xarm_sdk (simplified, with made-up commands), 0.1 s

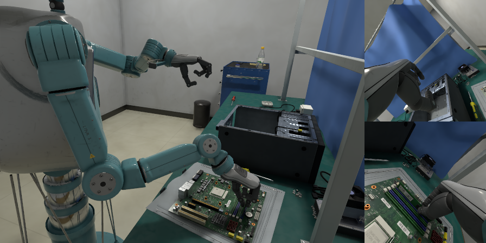R 503 -393 34, 12 -8 -99, 72 -68 14, 0, tips 17 39 124, 17 51 125, 6 45 62. L 507 -85 343, 46 -34 -82, -66 48 -57, 23, tips 17 -21 107, 17 -73 108, 6 -44 74. Camera 93 -790 495, 40 84 -36, 91 -42 3
right.set_servo_cartesian([503.1, -393.1, 34.4, 172.1, -1.5, 46.7])
right.set_gripper_position(0)
right.move_thumb(16.9, 39.2, 124.2)
right.move_index(16.7, 50.8, 125.4)
right.move_middle(6.2, 44.8, 62.3)
left.set_servo_cartesian([507.0, -85.1, 342.6, -145.0, 0.0, -125.9])
left.set_gripper_position(200)
left.move_thumb(16.6, -20.6, 106.5)
left.move_index(16.5, -72.6, 107.7)
left.move_middle(6.2, -43.8, 73.9)

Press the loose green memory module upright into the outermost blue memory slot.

right.set_servo_cartesian([502.9, -393.0, 19.9, 172.7, -1.2, 46.7])
right.move_thumb(18.9, 65.2, 112.2)
right.move_index(21.9, 24.4, 112.6)
right.move_middle(6.2, 44.8, 62.2)
left.set_servo_cartesian([508.6, -86.0, 341.7, -145.1, 0.0, -125.9])
left.set_gripper_position(199)
left.move_thumb(16.5, -20.6, 106.5)
left.move_index(16.4, -72.1, 107.6)
left.move_middle(6.3, -43.9, 74.1)
